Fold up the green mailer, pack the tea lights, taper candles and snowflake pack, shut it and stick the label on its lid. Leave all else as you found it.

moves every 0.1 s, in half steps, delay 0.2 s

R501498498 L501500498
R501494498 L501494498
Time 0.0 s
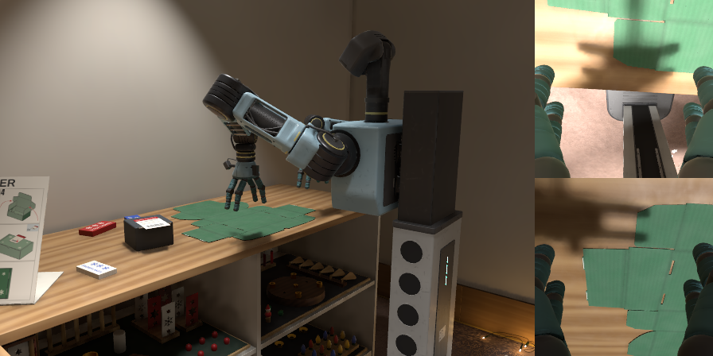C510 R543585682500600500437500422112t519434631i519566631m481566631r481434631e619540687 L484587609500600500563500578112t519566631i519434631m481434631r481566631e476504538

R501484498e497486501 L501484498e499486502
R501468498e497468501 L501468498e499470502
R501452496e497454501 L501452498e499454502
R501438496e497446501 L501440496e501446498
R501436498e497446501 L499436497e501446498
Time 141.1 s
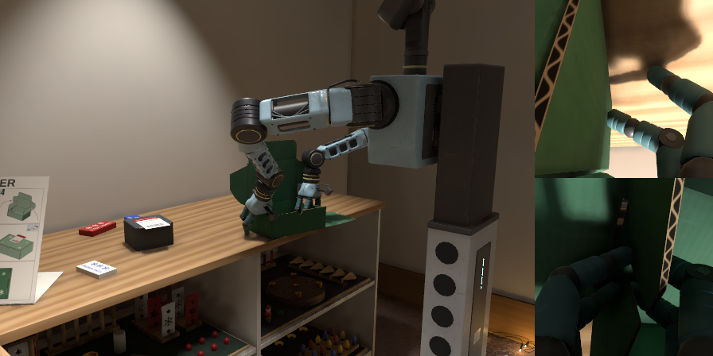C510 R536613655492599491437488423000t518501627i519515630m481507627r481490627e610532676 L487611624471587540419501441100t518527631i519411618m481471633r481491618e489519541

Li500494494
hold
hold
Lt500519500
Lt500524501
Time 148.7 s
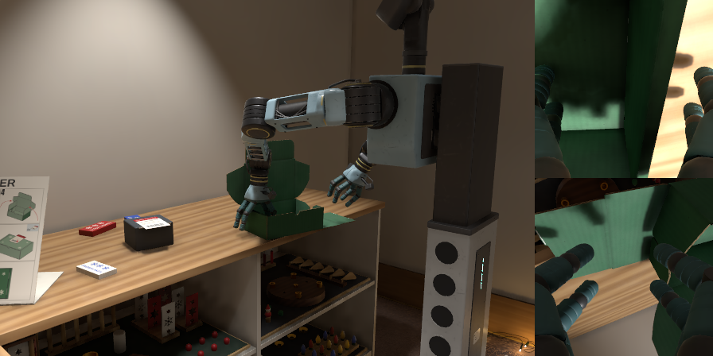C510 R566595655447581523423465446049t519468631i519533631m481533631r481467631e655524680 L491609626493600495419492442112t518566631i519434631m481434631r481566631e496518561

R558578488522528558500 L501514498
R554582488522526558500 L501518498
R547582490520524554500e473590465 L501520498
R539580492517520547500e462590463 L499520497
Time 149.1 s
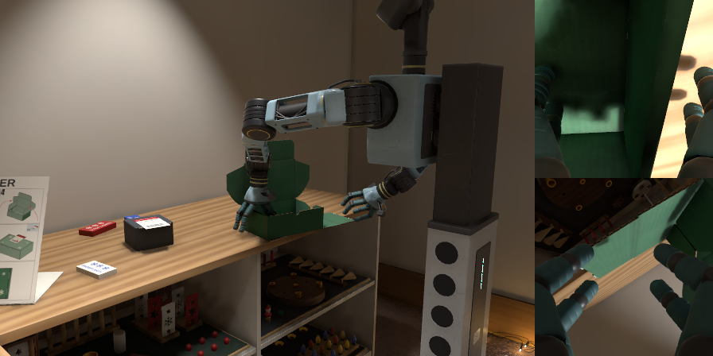C510 R576607655430556544429445455049t519468631i519533631m481533631r481467631e663533674 L491611626493600495419492442112t518566631i519434631m481434631r481566631e496519561

R526576498512516537500 L499518497m500501500
R512574503508512524500 L499520497499500502500m500501501
R502566508 Li500501501
R495554511 Lm500502501
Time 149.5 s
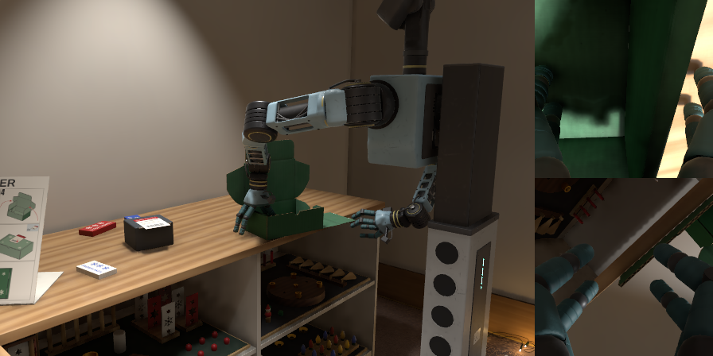C510 R582621655423531556441431457049t519468631i519533631m481533631r481467631e658548667 L491613626495600496419493442112t518566631i519433630m481433630r481566631e497520561

R496534509500502500500 Lm500503501
hold
Li500503502m500504502
Lm500504502
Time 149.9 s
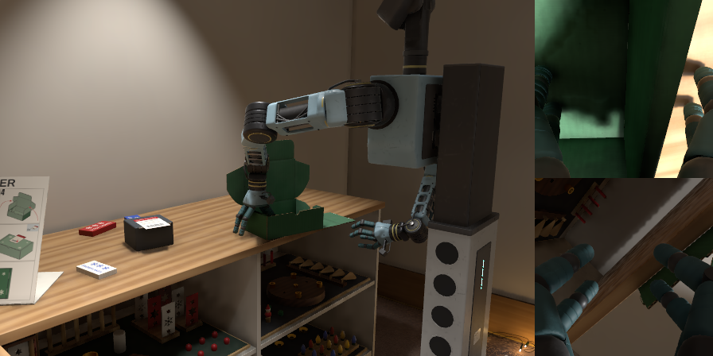C510 R582629656424527558443430458049t519468631i519533631m481533631r481467631e653555663 L490613626496600497418495442112t518566631i519432630m481432630r481566631e496521561

Li500503502
Lm500504502
Li500503501m500505502
R497500501 Li500504501
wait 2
R499500502
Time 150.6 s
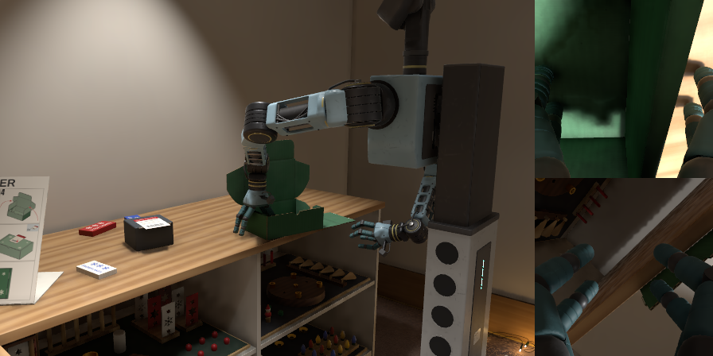C510 R582630656424528559442430458049t519468631i519533631m481533631r481467631e653555662 L491613626496600497418496442112t518566631i519433631m481433631r481566631e496521561

hold
Lm500505502
hold
R495500504
R482500512 Li500504502
R472496520
R466488526503500499500
R469474525506498499500
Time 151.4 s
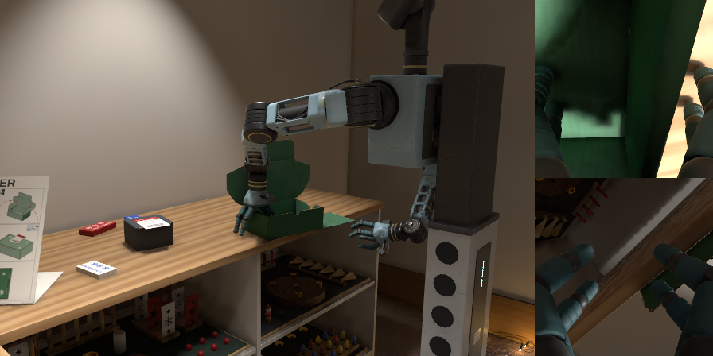C510 R581630657424528559442430458049t519468631i519533631m481533631r481467631e653555663 L491613626496600498418495442112t518566631i519434631m481433631r481566631e496521561

R475458524511496498500
R481442518514492497500e507466526 Lm500506502
R482428512515488495500m500501500
R480420508515484491500
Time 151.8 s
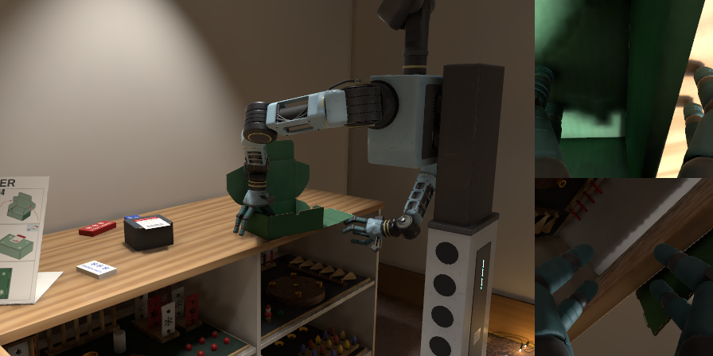C510 R576626662423526559442432455049t519468631i519533631m481533631r481467631e652553665 L491613626496600498418496442112t518566631i519433631m481433631r481566631e496521561

R475416505515480484500
R468416505512476474500
R462420504507474464500
R457426503500474452500 Li500505501
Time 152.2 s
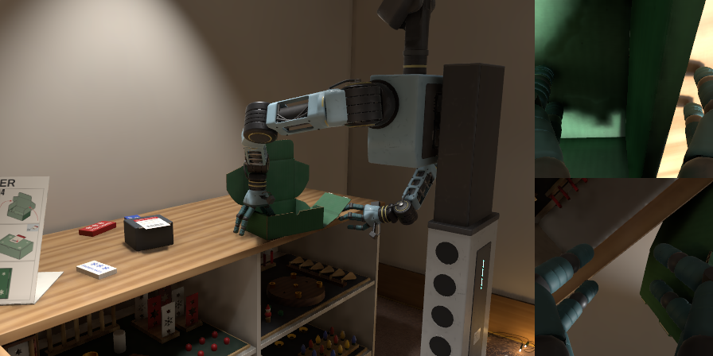C510 R573614663420525555443438446049t519468631i519533631m481532631r481467631e656545670 L491613626496600497418495442112t518566631i519434631m481434631r481566631e496521561

R456434502493472445500
R452442500484472444500
R451448499476472446500 Li500504502
R447458496466472449500
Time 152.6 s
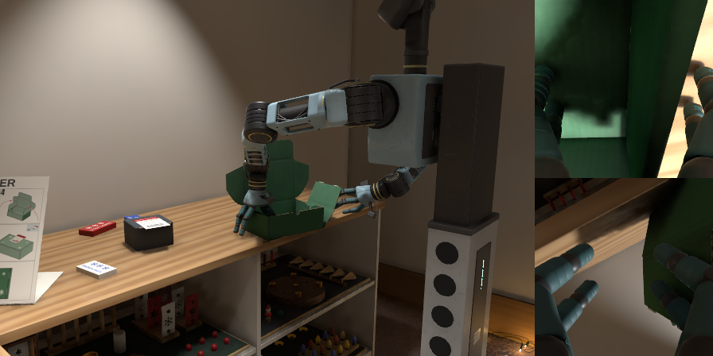C510 R567601664421542545439454435049t519468631i519533631m481533631r481467631e661532675 L491613626496600497418495442112t518566631i519434631m481434631r481566631e496521561

R443466496456474454500e450448532
R441474495447480460500m500501500
R443480496443488467500
R444488494439494472500
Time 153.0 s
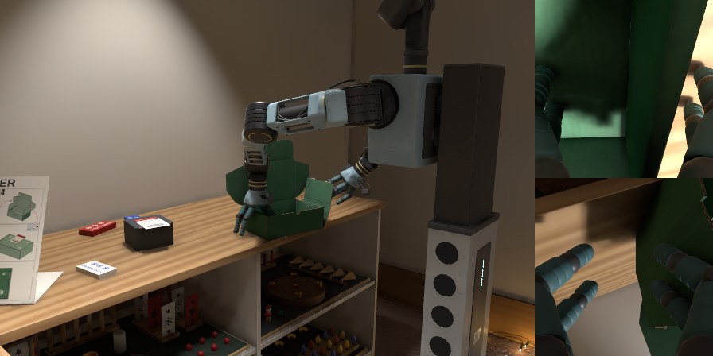C510 R557593663436574520438465430049t519468631i519533631m481533631r481467631e657522679 L491613626496600498418495442112t518566631i519434631m481434631r481566631e496521561

R445496493439498479500
R448504487443498489500m500502501
R453512484451498499500
R458520480465498503500
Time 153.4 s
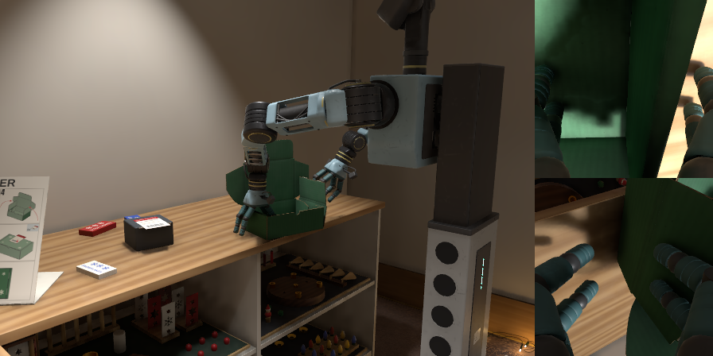C510 R548591661450586488434454441049t519468631i519533631m481533631r481467631e645517683 L491613626496600498418495442112t518566631i519434631m481434631r481566631e496521561

R461526476478500505500 Lm500506503
R462532477491500499500 Li500504502
R467536478502502489500
R471536479512500479500m500505500 Lm500505502
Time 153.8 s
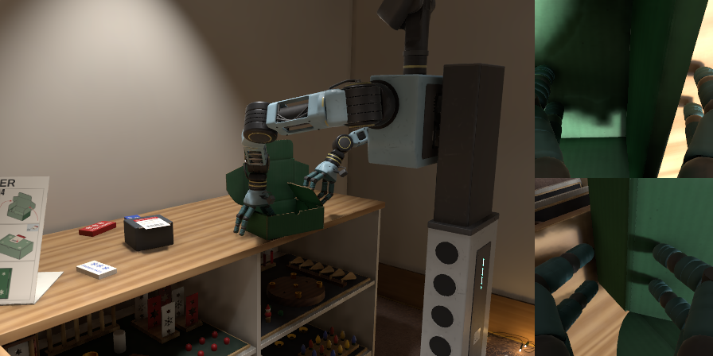C510 R541593658451580467435441453048t519468631i519532631m481531631r481467631e638521684 L491613626496600497418495442112t518566631i519434631m481434631r481566631e496521561

R478536483520500470500
R483534486525500462500e412484492
R486532488530500458500e402480486
R488530492533500454500m500499500e397480478
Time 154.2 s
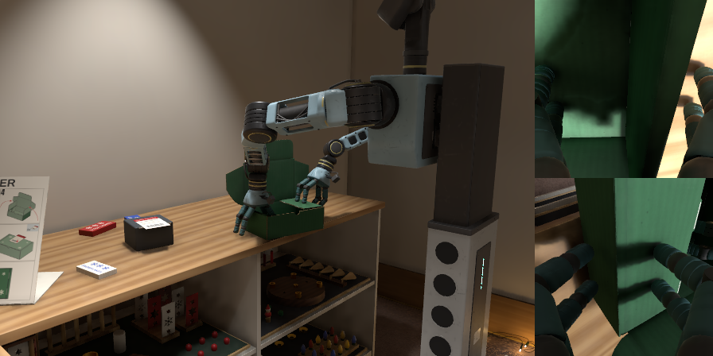C510 R536599654458586470430449451049t519468631i519532631m481534631r481467631e628522683 L491613626496600498418495442112t518566631i519434631m481434631r481566631e496521560

R492530494533500454500m500498500
R493530496530500458500i500500501
R493528496526500464500m500498500 Lm500506502
R495520497519500474500i500499501m500498500
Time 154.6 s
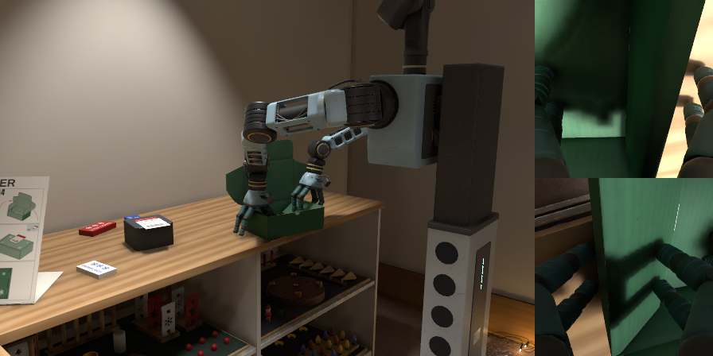C510 R534605653482598487420478444050t519468631i519534631m481535631r481467631e610519679 L491613626496600498418496442112t518566631i519434631m481434631r481566631e496521560

Rm500498500
Ri500498500m500498500
Li500505502
hold
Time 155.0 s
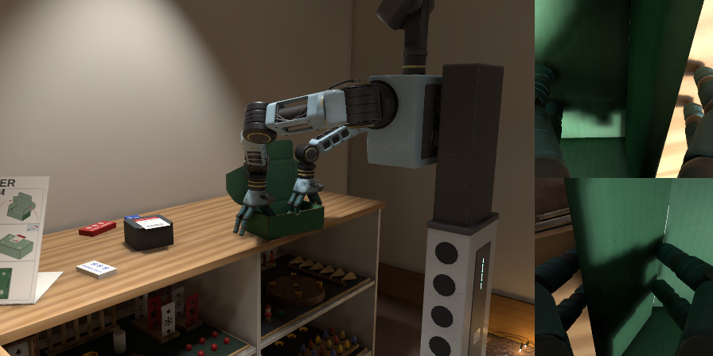C510 R533608653499600499418499442050t519468631i519534632m481534631r481467631e599520674 L491613626496600498418496442112t518566631i519433631m481433631r481566631e496521561

Lm500507502
R504502505506500502500i500498500 Li500505502
R511502512514502507500
R517500521523500515500i500498499
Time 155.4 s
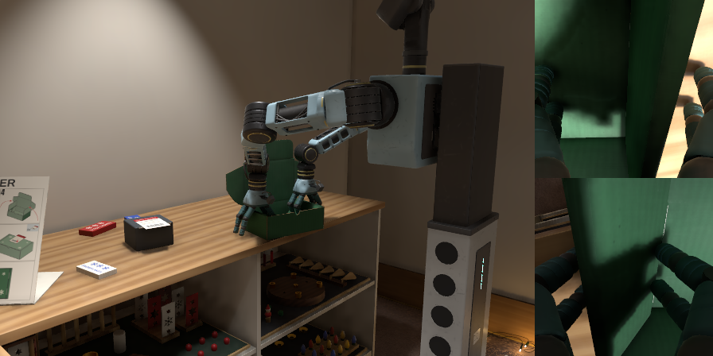C510 R533608653499600500418500443050t519468631i519534632m481533631r481467631e599520674 L491613626496600498418496442112t518566631i519433631m481434631r481566631e496521561

R521498523528500519500 Li500506502
R520496525530500520500
R518496524528500519500i500496499e515482510
R515496522528500519500i500495500
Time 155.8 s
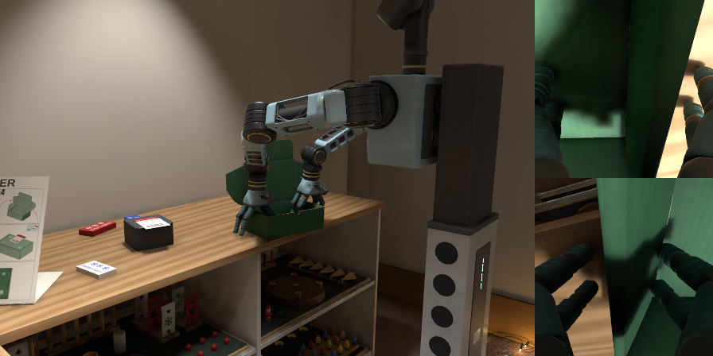C510 R536608656491599514418500443052t519468631i519535631m481533631r481467631e602518676 L491613626496600498418496442112t518566631i519434631m481434631r481566631e496521561

R513496520527500518500i500494500
R513498520525500517500m500498500
R513498520523500515500i500491499 Lm500507503
R511500517518502512500i500489499m500496499
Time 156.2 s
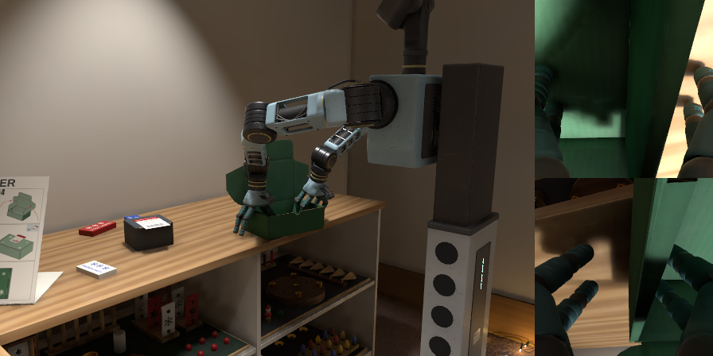C510 R538607660479593530418500443055t519468631i519538631m481535631r481467631e604515677 L491613626496600498419496442112t518566631i519433631m481433630r481566631e496521561

R508500513i500487499m500495499 Li500509503m500509504
Ri500485499m500494499
R506502506503500499500i500483498m500493499 Li500512504m500512504
Ri500482498 Lm500513505
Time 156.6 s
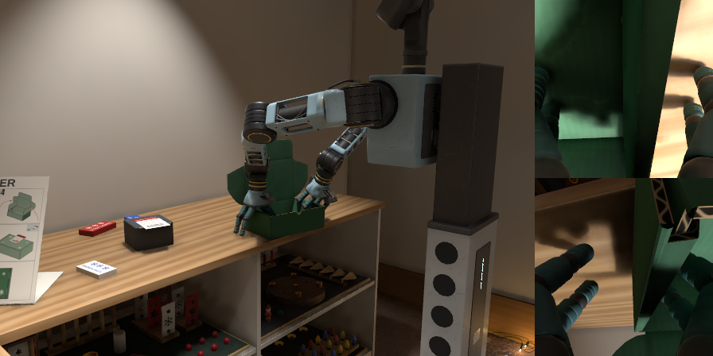C510 R539607662473589538418499443056t519468631i519540631m481536631r481467631e606516678 L491613626496600498419495442112t518566631i519430629m481430630r481566631e497521561

Ri500481498m500492499 Li500513505
Ri500480498m500492499 Li500514505m500514505
Rt500515500r500508501 Li500515505
R506502506t500516500r500514498 Li500515506m500515505
Rt500523494r500514497 Li500516506m500516505
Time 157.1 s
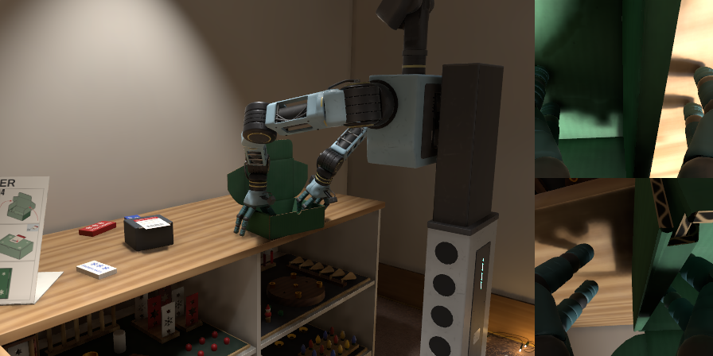C510 R538607662472588538418499442055t519468631i519539631m481535631r481467631e606516678 L491613626496600498419495442112t518566631i519430629m481431630r481566631e497521561

Rt500523491r500514497 Li500517506
Rt500521491r500514496 Lm500516505
Rt500517492r500513495 Li500517506m500516505
Rt500515492r500513494 Li500518506m500516505
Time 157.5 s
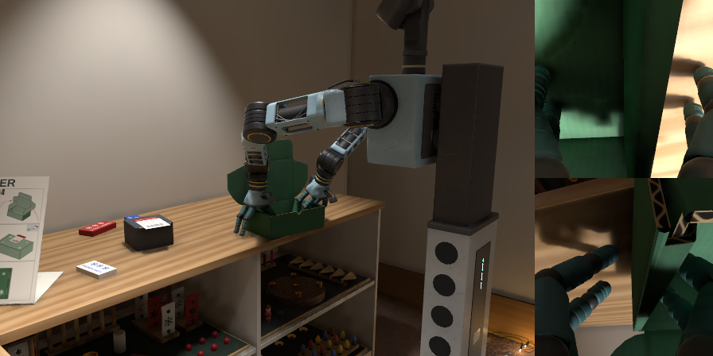C510 R538607662472588538418499442034t519489628i519539631m481535631r481480629e606516678 L491613626496600498419496442112t518566631i519431630m481432630r481566631e497521561

Rt499515490r500513493 Lm500517505
Rt499516488r500512493 Li500518505
Li500518505
Li500518505m500516505
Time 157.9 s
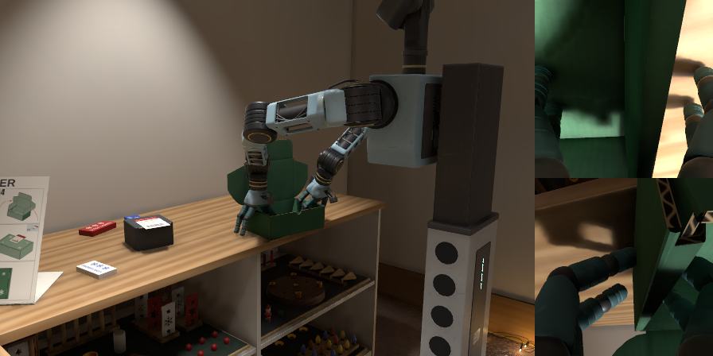C510 R539607662472588538418499442019t519505622i519541631m481537631r481497623e606516678 L491613627496600498419496442112t518566631i519432631m481433631r481566631e497521561

Rt501516488r500511491 Li500518505
Rt501517485
Rt501517483r500510491
Rt500517482i500498500m500489500r500510491 Li500518505
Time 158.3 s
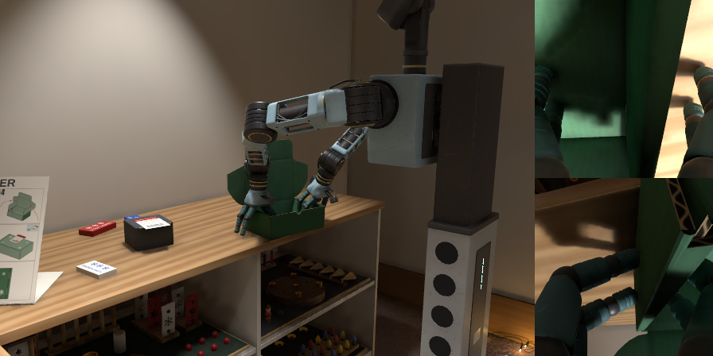C510 R539607662472588538419499442019t518507621i519542631m481538631r481506618e606516678 L491613627496600498419496442112t518566631i519433631m481434631r481566631e497521561

Rr500510491 Lm500515505
Rt500515485i500495501r500508492
Ri500490501m500483500r500506494
Ri500490501 Lm500512504
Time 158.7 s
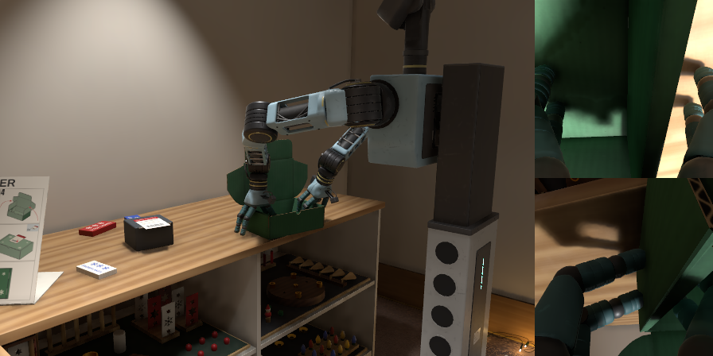C510 R540607663472588538419499442020t519511618i519547631m481542631r481510615e607516678 L491613627496600498419496442112t518566631i519434631m481435631r481566631e496521561

Ri500491501 Li500514504
Rt499510489i500492501r500506494 Lm500511503
Li500513504
Li500512504m500510503
hold
Li500512504m500509503
Li500511503
Lm500508502
Li500511503
Rt500485511i500498501m500498500r500492507 Li500510503m500508502
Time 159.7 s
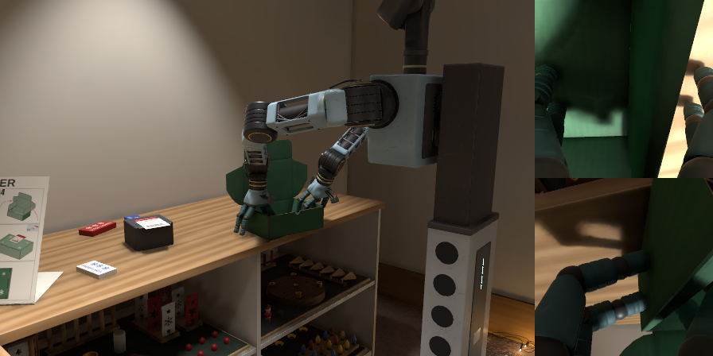C510 R540607663471588538419499441020t519514616i519550631m481544631r481513612e606516678 L491613627496600498419496441112t518566631i519436632m481436632r481566631e496521561

Rt500478514i500496502m500497500r500489509
Rt500480511i500495502m500496499r500489508 Lm500507502
Rt500482505m500495499r500488507 Li500510503
Rt500484503i500495501m500494500r500488507
Rt500484502i500495500r500487506 Li500510504m500507503
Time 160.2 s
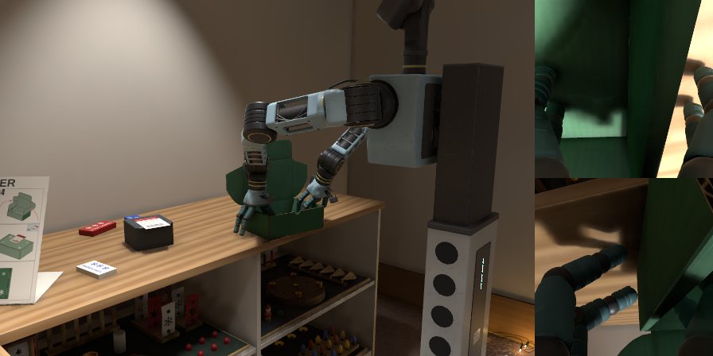C510 R539607662472588538418499442039t519493629i519549632m481543631r481503621e606516678 L491613626496600498419496442112t518566631i519435631m481435631r481566631e496521561

Rt500483501i500496499r500487506
Rt500487500i500498499m500495502r500486505 Li500510504
Ri500499498r500486504
hold
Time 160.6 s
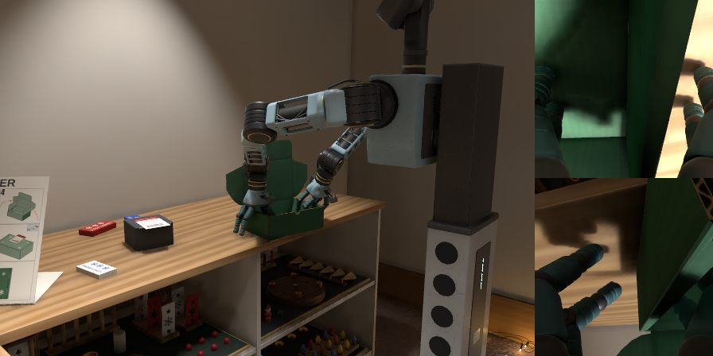C510 R539607662472588538418499442056t519476631i519548632m481542631r481490627e606516678 L491613626496600498419496441112t518566631i519434631m481434631r481566631e496521561

Ri500500501m500500499r500489501 Li500510503
Rm500500498
Ri500498503m500501498
Rm500499498 Lm500507502
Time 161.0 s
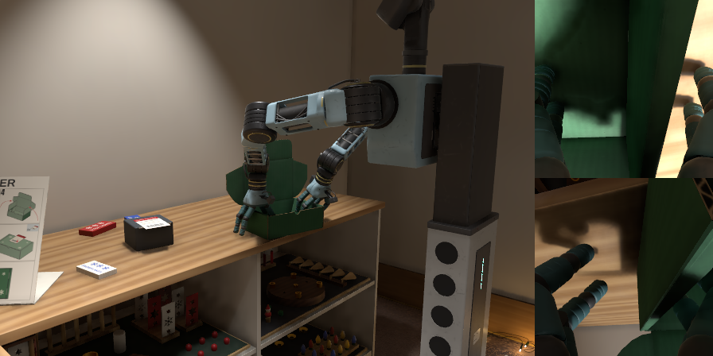C510 R539607663472588539418500442065t519468631i519549631m481544631r481475631e606516678 L491613626496600498419496441112t518566631i519434631m481434631r481566631e496521561

R498502499t500505500i500501500m500499501r500504500
R493502496i500503499m500499501
R488502492t500505500i500503499 Li500509503
R483504489498498499500t500505500
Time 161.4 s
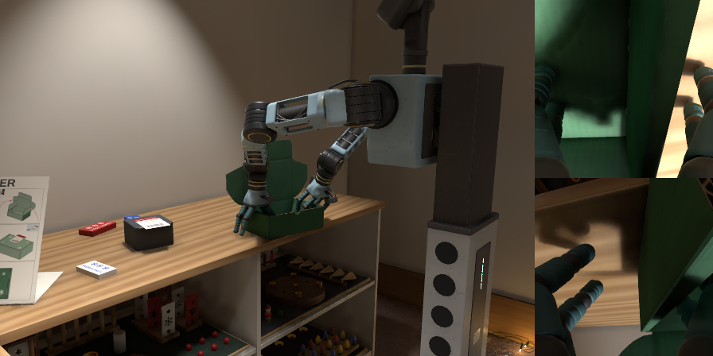C510 R539607663473588538418500443065t519470631i519551632m481545630r481473631e606516678 L491613626496600498419496442112t518566631i519434631m481434631r481566631e496521561

R481504490t500505499i500489501m500488500r500509498
R479504488t500513496i500474500m500474497r500521492
R480504487499498497500t500520492i500459496m500461492r500532485 Lm500506502
R480504487t500518492i500462493m500465490r500528485
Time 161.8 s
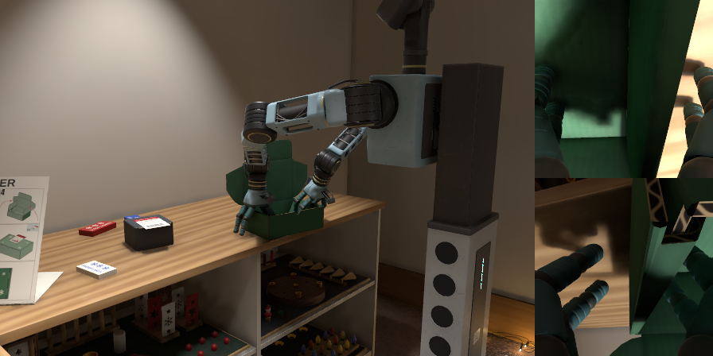C510 R537608661473589538418500442060t519475631i519552631m481543631r481477631e604517677 L491613626496600498419496442112t518566631i519435631m481435631r481566631e496521561

R482504488t500516494i500470489m500470488r500523488
R482506488t500484506i500496499m500502502r500482505 Li500508503
R482510488t500481507i500500501m500506503r500479506
R485514490t500480506m500510504r500477506 Li500506502
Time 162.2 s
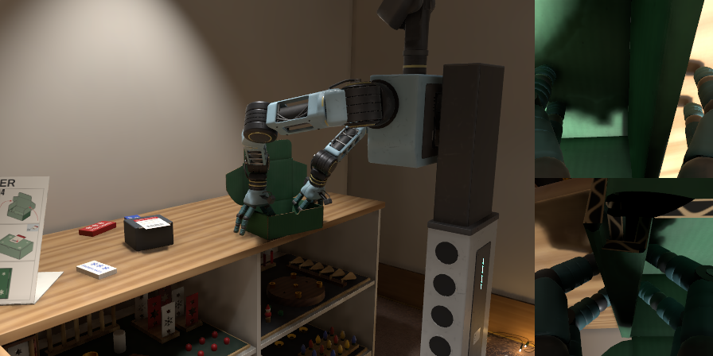C510 R534608660474589538418501442014t519490626i519520629m481518628r481491626e601518675 L491613626496600498419495442112t518566631i519436632m481436632r481566631e496521561

R495512497500498500500t500493502i500503502m500505502r500488503 Li500506502m500503502
Rt500502499i500502501m500501500r500501500e498500499 Lm500504502
Rt500505498i500501500r500506498
hold
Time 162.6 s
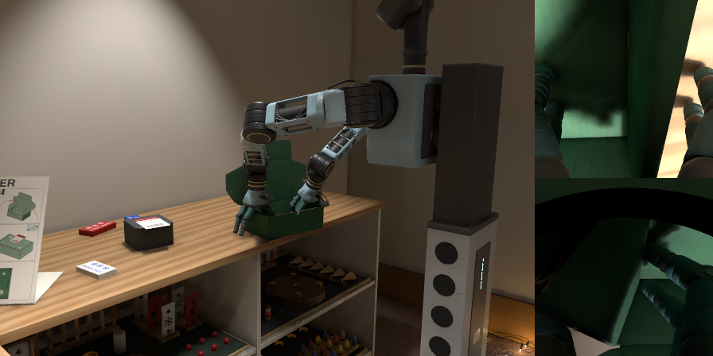C510 R531610658473589537419501441037t519471633i519524632m481525632r481469633e599519674 L490613626496600498419496442112t518566631i519434631m481434631r481566631e496521561

Lm500504502
Rr500502500 Li500507503
R502502501497500501500t500504500m500495500r500504500
Rr500504500
R503500502498500503500t500504500m500495500r500505500 Lm500504501
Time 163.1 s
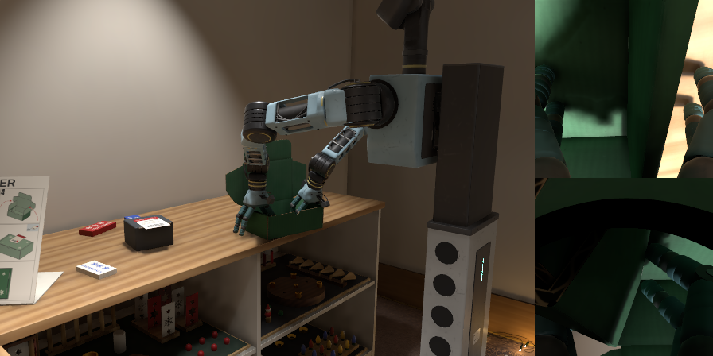C510 R532610658473589537419500441034t519475631i519526632m481524631r481475631e599519674 L490613626496600498419496442112t518566631i519434631m481434631r481566631e496521560

R503500502497500505500t500499500m500495500r500499500
R505500503496500507500m500495500r500499500
R506500506496500507500t500509497i500485496m500486495r500513496 Li500507502
R506500506496500507500t500519493i500471488m500473487r500528488
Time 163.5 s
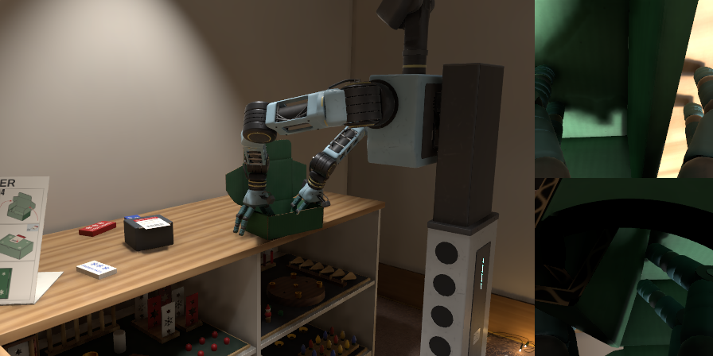C510 R532610658472589536419498441031t519478631i519526632m481520631r481478631e600519674 L490613626496600498419496442112t518566631i519434631m481435631r481566631e496521561

R507500504496500507500t500524489i500464481m500465478r500536480 Lm500503501
R505498503496500507500i500472484m500469480r500531482
R503496499496500507500t500519492i500481491m500473484r500528484
R503496499497500505500t500518492i500482491 Li500506502
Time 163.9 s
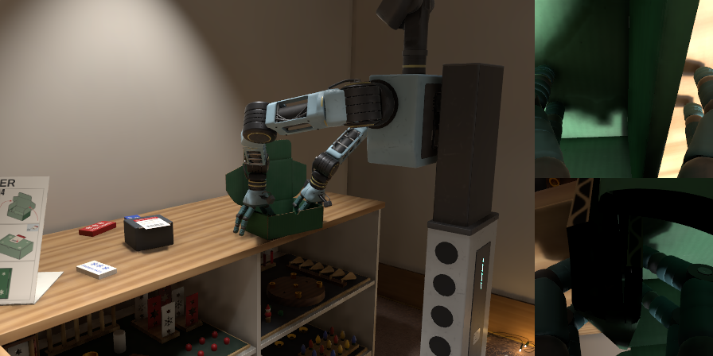C510 R533611659469589533419494441004t519487628i519508626m481508628r481489628e603519676 L491613626496600498419496442112t518566631i519435631m481435631r481566631e496521561

R504496501497500505500m500473483 Lm500502501
Ri500481489m500471481
R502496501498500503500
hold
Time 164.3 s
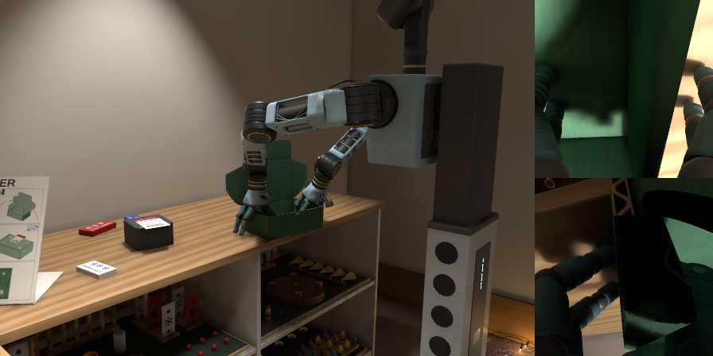C510 R534611659466589531420490441003t519489628i519508627m481509629r481490628e605519677 L490613626496600498419496442112t518566631i519434631m481435631r481566631e496521561

Li500506503
hold
hold
hold
Rt500502498i500498497m500488493r500508496
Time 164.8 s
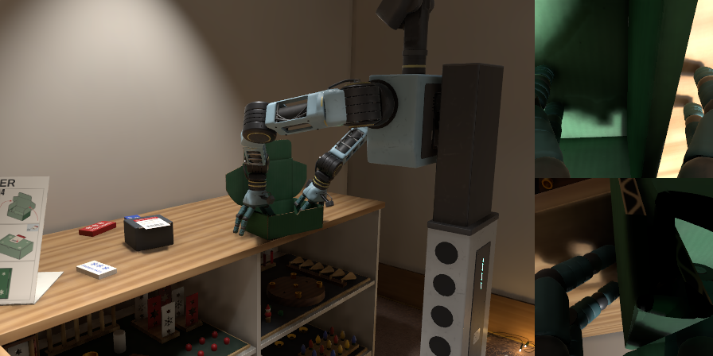C510 R534611660464588530420488441003t519489628i519508627m481509629r481490628e606519678 L490613626496600498419496442112t518566631i519434631m481434631r481566631e496521560

Rt500482502i500506499m500506499r500497500
Rt500474505i500513504r500496500
Rt500474504i500514504m500506499r500497499
Rt500474500i500514503m500506498r500499499 Li500507502
Rt500473497i500514502m500511501r500501501
